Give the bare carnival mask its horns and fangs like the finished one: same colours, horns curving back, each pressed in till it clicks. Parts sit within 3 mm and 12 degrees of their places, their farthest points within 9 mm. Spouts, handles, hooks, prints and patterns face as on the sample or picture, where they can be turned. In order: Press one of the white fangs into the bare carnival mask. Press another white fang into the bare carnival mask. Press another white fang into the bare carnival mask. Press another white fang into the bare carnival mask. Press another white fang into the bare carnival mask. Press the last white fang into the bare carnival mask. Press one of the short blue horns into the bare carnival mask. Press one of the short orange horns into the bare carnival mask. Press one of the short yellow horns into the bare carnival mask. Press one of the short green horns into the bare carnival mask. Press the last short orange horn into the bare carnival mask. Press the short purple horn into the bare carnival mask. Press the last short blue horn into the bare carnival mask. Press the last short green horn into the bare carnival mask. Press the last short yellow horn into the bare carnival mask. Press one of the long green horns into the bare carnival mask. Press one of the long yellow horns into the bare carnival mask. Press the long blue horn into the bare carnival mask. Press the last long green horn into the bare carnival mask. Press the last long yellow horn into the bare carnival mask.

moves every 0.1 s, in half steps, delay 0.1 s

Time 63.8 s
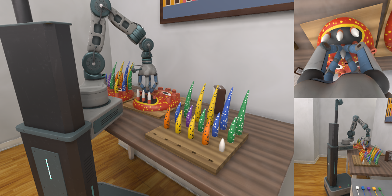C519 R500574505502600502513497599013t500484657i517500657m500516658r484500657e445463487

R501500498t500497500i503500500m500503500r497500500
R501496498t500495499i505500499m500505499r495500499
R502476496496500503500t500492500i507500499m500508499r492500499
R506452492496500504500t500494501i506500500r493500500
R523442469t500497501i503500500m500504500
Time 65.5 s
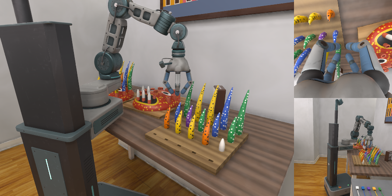C519 R535561450499600501517499599030t500476657i525500658m500525657r475500657e472465473

R549504399499502497500e560518452
R545506397e556522448
R541504397498502499500
R542504396498502499500
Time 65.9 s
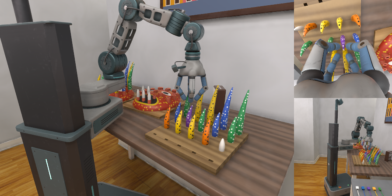C519 R545562428500600501518499598030t500476657i525500658m500525657r475500657e485470462

R540504395
R537506396499502497500
R536510397498504499500
R536520397
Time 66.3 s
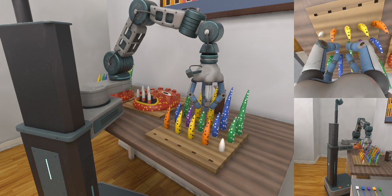C519 R554563405500600500519500598030t500476657i525500658m500525657r475500657e497476447

R534536403
R528556418
R522574439
R514576469
